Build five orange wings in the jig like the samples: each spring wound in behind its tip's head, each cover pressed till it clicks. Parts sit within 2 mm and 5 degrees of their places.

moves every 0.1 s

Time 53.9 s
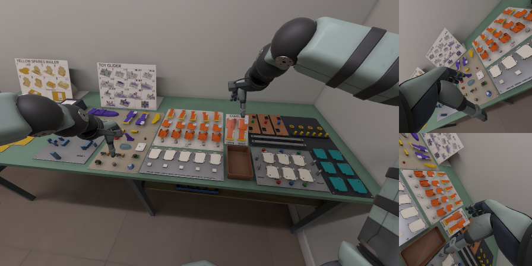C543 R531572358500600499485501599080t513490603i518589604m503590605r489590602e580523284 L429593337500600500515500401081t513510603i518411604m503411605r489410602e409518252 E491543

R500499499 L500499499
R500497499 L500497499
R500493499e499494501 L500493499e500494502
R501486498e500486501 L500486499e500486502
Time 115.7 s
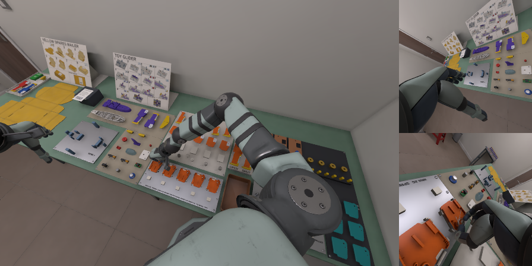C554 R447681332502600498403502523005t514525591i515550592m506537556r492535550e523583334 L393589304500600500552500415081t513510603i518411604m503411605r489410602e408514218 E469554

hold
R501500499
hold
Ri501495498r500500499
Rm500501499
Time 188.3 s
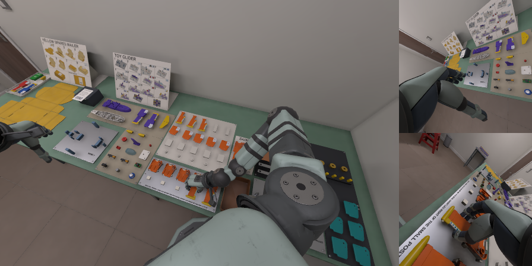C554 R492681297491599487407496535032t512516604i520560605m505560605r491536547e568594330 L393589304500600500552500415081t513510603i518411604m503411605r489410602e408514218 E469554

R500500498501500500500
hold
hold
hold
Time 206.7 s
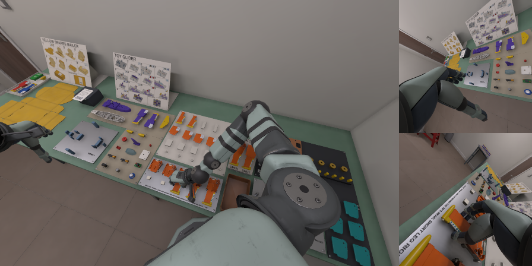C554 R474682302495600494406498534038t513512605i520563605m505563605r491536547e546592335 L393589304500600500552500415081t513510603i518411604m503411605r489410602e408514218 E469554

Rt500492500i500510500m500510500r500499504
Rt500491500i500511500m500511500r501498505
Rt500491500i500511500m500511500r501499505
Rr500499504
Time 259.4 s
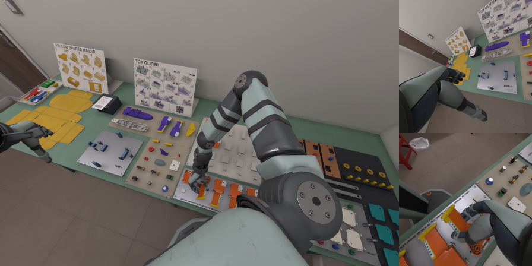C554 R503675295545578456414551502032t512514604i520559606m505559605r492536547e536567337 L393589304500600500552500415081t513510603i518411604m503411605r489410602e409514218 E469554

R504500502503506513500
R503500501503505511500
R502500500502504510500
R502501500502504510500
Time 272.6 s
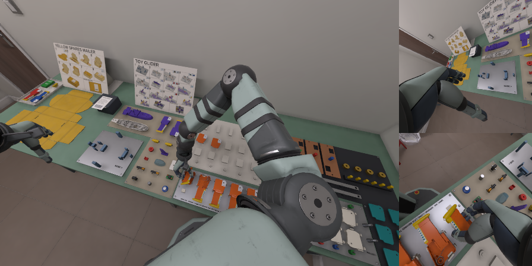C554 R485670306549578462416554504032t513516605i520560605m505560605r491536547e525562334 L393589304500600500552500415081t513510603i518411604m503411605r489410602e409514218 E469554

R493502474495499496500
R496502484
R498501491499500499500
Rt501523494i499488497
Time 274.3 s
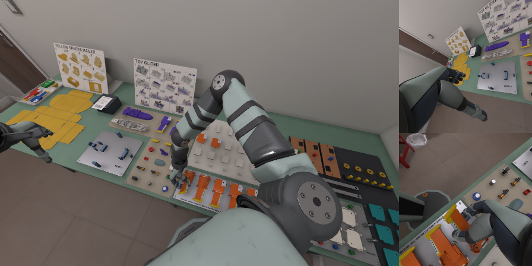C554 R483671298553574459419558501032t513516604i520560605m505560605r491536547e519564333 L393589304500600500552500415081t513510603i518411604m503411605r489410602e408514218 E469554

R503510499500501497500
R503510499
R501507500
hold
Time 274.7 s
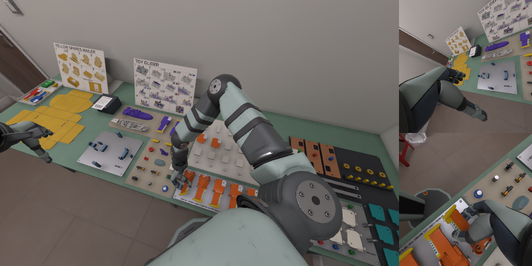C554 R484674298555573458420560501032t513516604i520560605m505560605r491536547e517567332 L393589304500600500552500415081t513510603i518411604m503411605r489410602e409514218 E469554

R501501500
R503500501500500502500
R504500504501502504500
R504500505502504509500e524502508
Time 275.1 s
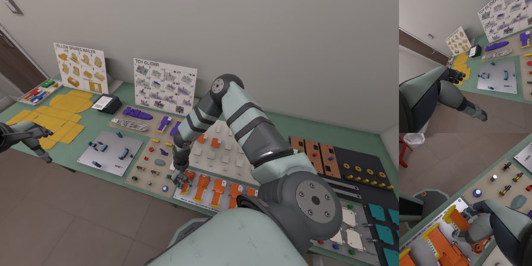C554 R484675300551575458418557503032t513516604i520560605m505560605r491536547e519567333 L393589304500600500552500415081t513510603i518411604m503411605r489410602e409514218 E469554

R504500504503505513500e531504509
R504500502503505513500e529506507
R503500501503505511500
R502500500502505510500
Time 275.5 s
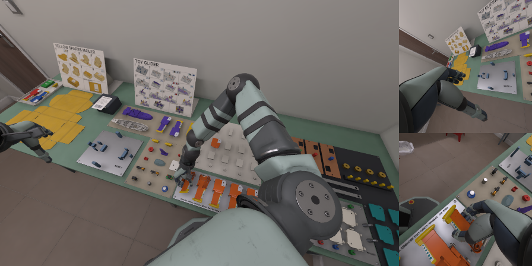C554 R484675301534584458410542511032t513516604i520560605m505560605r491536547e530569336 L393589304500600500552500415081t513510603i518411604m503411605r489410602e408514218 E469554

R501500500502505510500
R501501501503505512500
R501501501504506514500
R502502501503506514500
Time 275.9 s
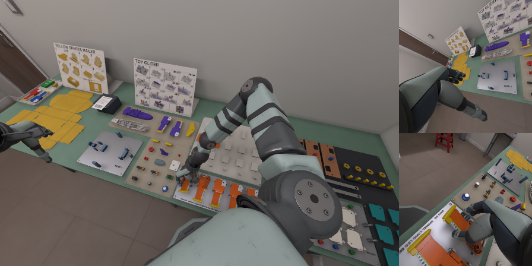C554 R484676301515591460405525520032t513516604i520560605m505560605r491536547e541572337 L393589304500600500552500415081t513510603i518411604m503411605r489410602e408514218 E469554

R501501501503506513500t503523494
R500501501502504509500
hold
hold
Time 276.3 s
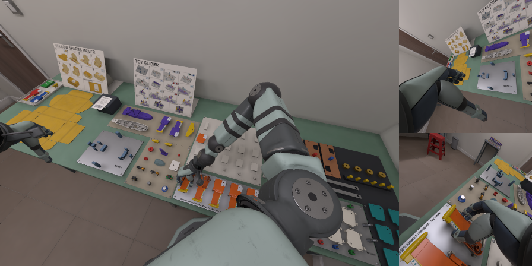C554 R483676302504592462404514525032t514516605i520560605m505560605r491536547e549576337 L393589304500600500552500415081t513510603i518411604m503411605r489410602e408514218 E469554

hold
hold
hold
hold
hold
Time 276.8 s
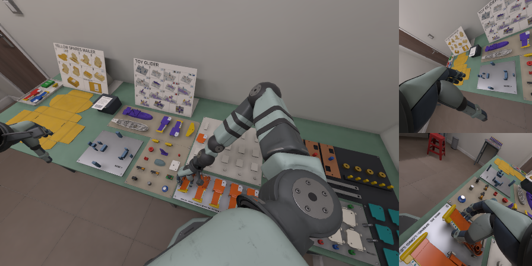C554 R483676302504592462404514525032t514516605i520560605m505560605r491536547e549576337 L393589304500600500552500415081t513510603i518411604m503411605r489410602e408514218 E469554

hold
hold
hold
hold
R497500499501501502500
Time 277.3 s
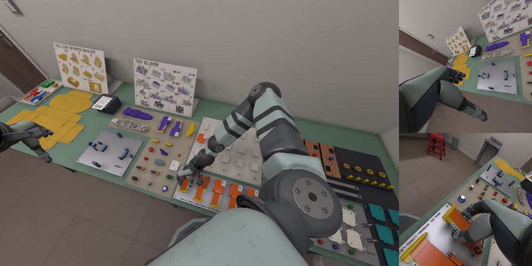C554 R483676302504592462404514525032t514516605i520560605m505560605r491536547e549576337 L393589304500600500552500415081t513510603i518411604m503411605r489410602e408514218 E469554

R494501499501502504500
R496502497504504509500
R500504497507505512500
R502505496510504507500
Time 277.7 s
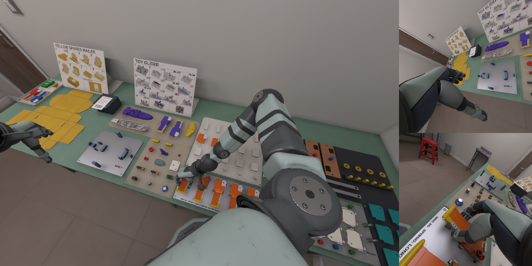C554 R482678301490594469405500531032t514515605i520560605m505560605r491536547e553581336 L393589304500600500552500415081t513510603i518411604m503411605r489410602e408514218 E469554

R501505496512502500500t500523494i499489498
R499506495513500497500
R498507496514500496500
R499507495513500496500
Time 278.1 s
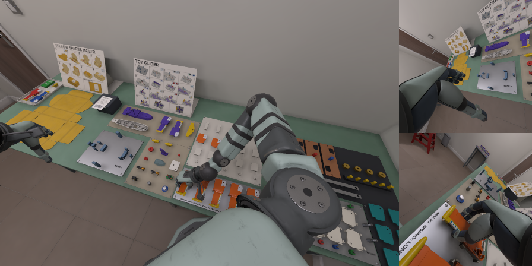C554 R481680300494599487405499531032t514515605i520560606m505560605r491536547e550586336 L393589304500600500552500415081t513510603i518411604m503411605r489410602e408514218 E469554

R500505496512500496500
R500503497507500498500
R500501497503500499500
R500501498
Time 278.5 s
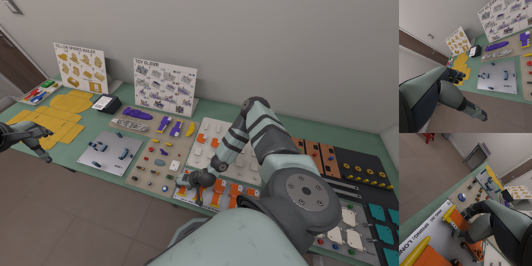C554 R481682300497600496405498531032t514515605i520560606m505560605r491536547e545588336 L393589304500600500552500415081t513510603i518411604m503411605r489410602e408514218 E469554

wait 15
Rt500516496i499492498m500493498
Rt500505500i500498500m500498500
Rt500499500i500501500m500501500
hold
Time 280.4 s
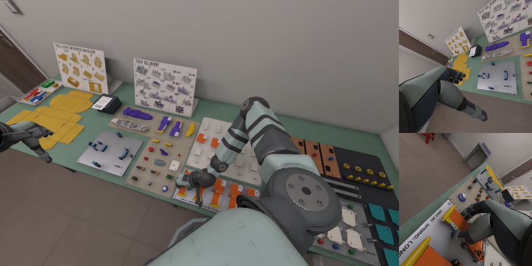C554 R481682300497600496405499532034t513514605i521560606m505560605r491536547e545589336 L393589304500600500552500415081t513510603i518411604m503411605r489410602e408514218 E469554

R501499499i500501500m500501500
Rt500500499i500501500m500501500
Rt500497500i500504500m500504500
Rt500494500i500508500m500507500r500499503
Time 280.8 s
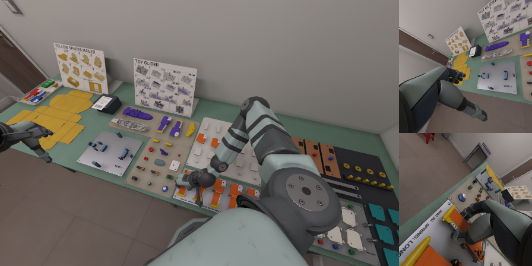C554 R481682300497600496405499531037t513512604i521562606m505562605r491536547e545588336 L393589304500600500552500415081t513510603i518411604m503411605r489410602e408514218 E469554

Rt500492500i500510499m500510500r501498505
Rt499491500i499511499m500511500r501498506
Rt499490500i499511499m500511500r500499505
Rt499494500r500500504
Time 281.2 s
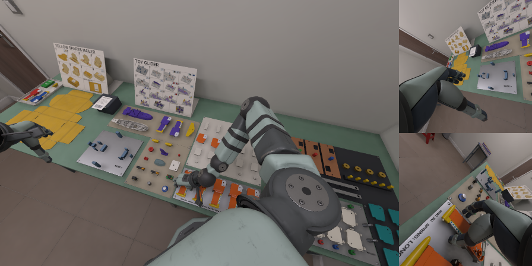C554 R481682300497600496405499531059t513503605i520575605m505575605r492534553e545588336 L393589304500600500552500415081t513510603i518411604m503411605r489410602e408514218 E469554

Rt500497500i500504500
hold
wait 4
R500498499
R500494499e504496501
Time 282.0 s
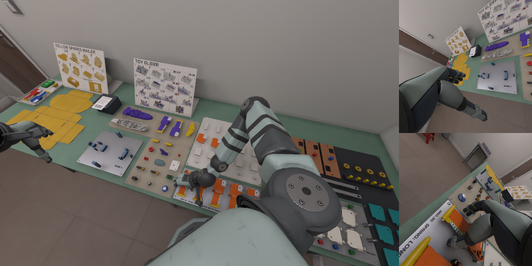C554 R481681300497600496405499531066t513500605i520579605m505579605r492534555e545588336 L393589304500600500552500415081t513510603i518411604m503411605r489410602e408514218 E469554

R501488500
R505482505
R510480512
R517487524
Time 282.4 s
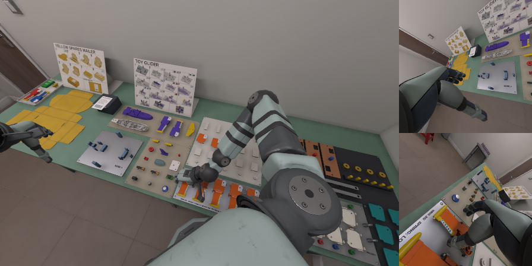C554 R483674303497600496405499531066t513500605i520579605m505579605r492534555e550583336 L393589304500600500552500415081t513510603i518411604m503411605r489410602e408514218 E469554

R523495533500499500500
R527499539
R527499540e537487491
R527500540501500500500e534489490
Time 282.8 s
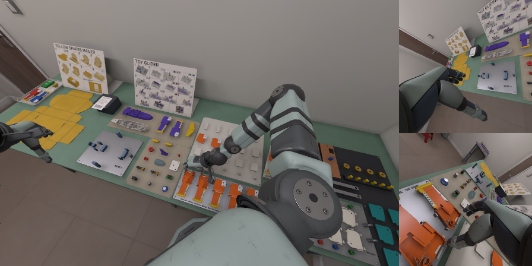C554 R493674318497600496405499531066t513500605i520579605m505579605r492534555e564575334 L393589304500600500552500415081t513510603i518411604m503411605r489410602e408514218 E469554

R527500539
R527499539501499500500
R526499540
R526500540
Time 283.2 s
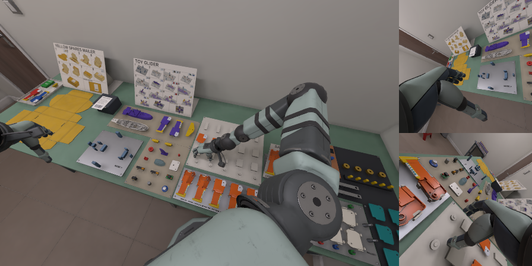C554 R505674337497600497405498530066t513500605i520579605m505579605r492534555e575571330 L393589304500600500552500415081t513510603i518411604m503411605r489410602e408514218 E469554

R527500539
R527499540
R527500540
R524503536
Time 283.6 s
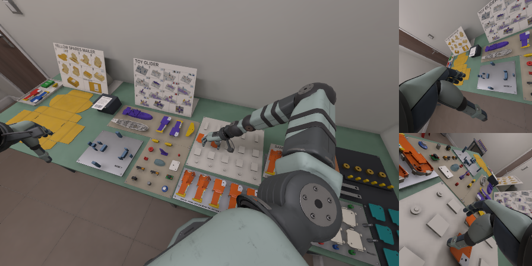C554 R516674354497600497405498530066t513500605i520579605m505579605r492534555e578570328 L393589304500600500552500415081t513510603i518411604m503411605r489410602e408514218 E469554

R522506532501499500500
R516510524
R510511516
R506508508
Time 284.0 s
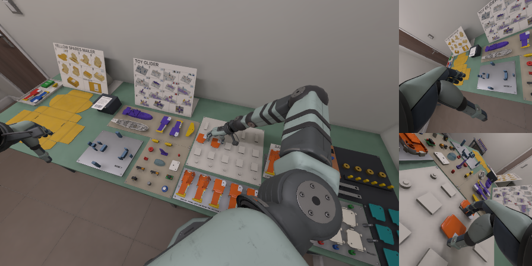C554 R522679363497600497404498529066t513500605i520579605m505579605r492534555e576573329 L393589304500600500552500415081t513510603i518411604m503411605r489410602e408513218 E469554

R503504503
R501501500
hold
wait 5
R499498498
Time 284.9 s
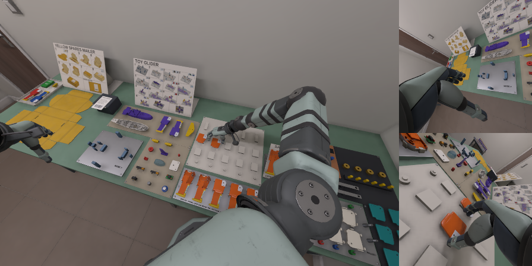C554 R523679364497600498404498529066t513500605i520579605m505579605r492534555e575574329 L393589304500600500552500415081t513510603i518411604m503411605r489410602e408513218 E469554

hold
hold
R500500499i500499500
R500506499t500504500i500495500m500496500
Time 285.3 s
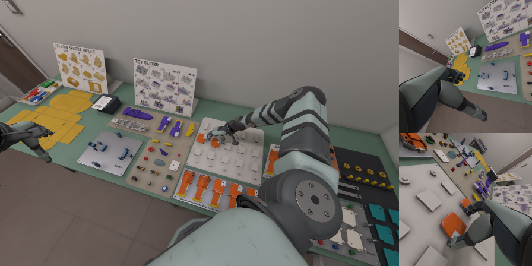C554 R523680364497600498404498529066t513500605i520578605m505579605r492534555e575574329 L393589304500600500552500415081t513510603i518411604m503411605r489410602e408514218 E469554

R500511499501500501500t500505500i500494500m500495500
R501511498i500494500m500495500
R500507499t500505500i500494500m500495500
R500504499t500505500i500494500m500495500
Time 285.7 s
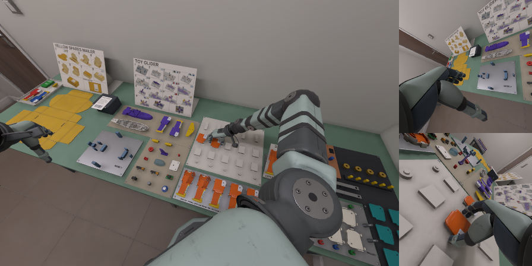C554 R523684364496600498404497529053t513505605i520571605m505572605r492534555e574577330 L393589304500600500552500415081t513510603i518411604m503411605r489410602e408513218 E469554

Ri500495500m500495500
Rt500504500i500495500m500495500
Rt500499500i500501500m500495500
Rt500502500i500499500m500499500
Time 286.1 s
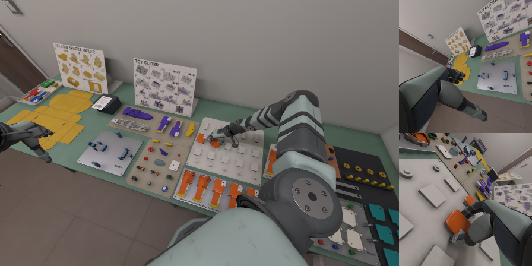C554 R523684364496600498404497529050t513506605i520569605m505568606r492534555e574578330 L393589304500600500552500415081t513510603i518411604m503411605r489410602e408513218 E469554

Rt500505500i500499500r500500499
Ri500498500r500500498
hold
Rm500498499r500500498
Rr500500498
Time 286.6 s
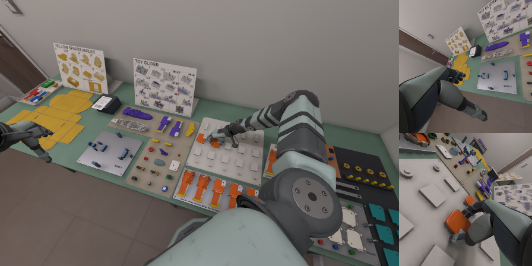C554 R523684364496600498404497529049t513507605i520569605m505569605r492534553e574578330 L393589304500600500552500415081t513510603i518411604m503411605r489410602e408513218 E469554

R500497499
R500494499
R499488499
R499482497e509490496
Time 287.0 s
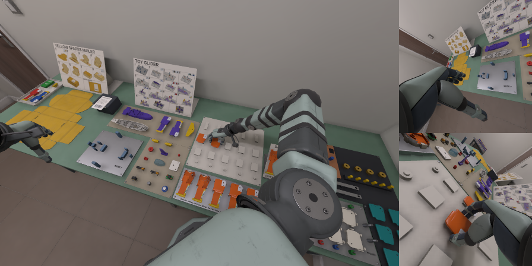C554 R523682364496600498404497529049t513507605i520569605m505569605r492534552e575576329 L393589304500600500552500415081t513510603i518411604m503411605r489410602e408513218 E469554

R497478490e514487494
R493477480
R489485467
R486494457
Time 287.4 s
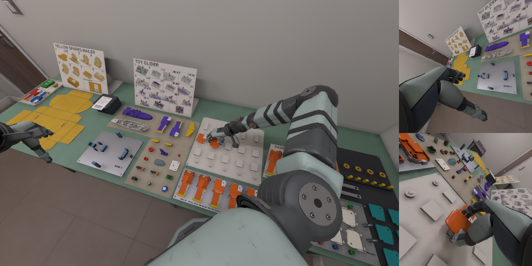C554 R520675356496600499404497529049t513507605i520569605m505569605r492534552e581571326 L393589304500600500552500415081t513510603i518411604m503411605r489410602e408514218 E469554

R484499452499500500500
R484499452
R484499452
R484499451
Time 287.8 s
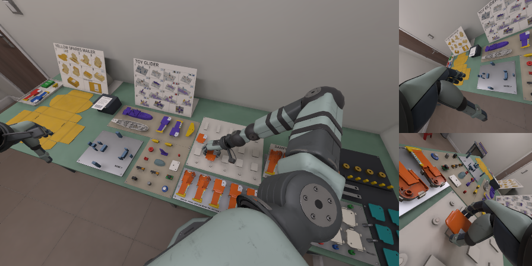C554 R514674337496600498404497529049t513507605i520569605m505569605r492534552e583571325 L393589304500600500552500415081t513510603i518411604m503411605r489410602e408514218 E469554

R484500452
R484500453e493512504
R485501455e489514506
R487502459e487515507
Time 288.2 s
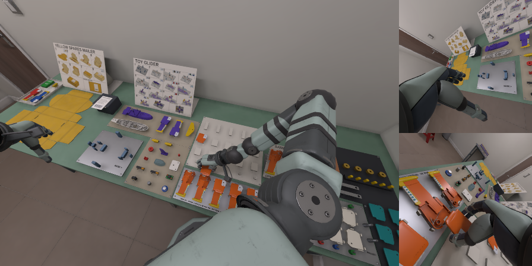C554 R507674318496600498404497529049t513507605i520569605m505569605r492534552e580575327 L393589304500600500552500415081t513510603i518411604m503411605r489410602e408514218 E469554

R490504468
R492507476
R495506486
R498504492
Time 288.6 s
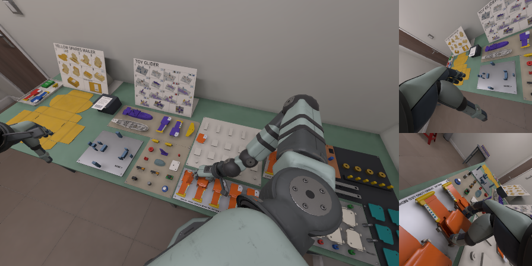C554 R504677307496600497404497529049t513507605i520569605m505569605r492534552e575581329 L393589304500600500552500415081t513510603i518411604m503411605r489410602e408514218 E469554

hold
R500500498
hold
hold
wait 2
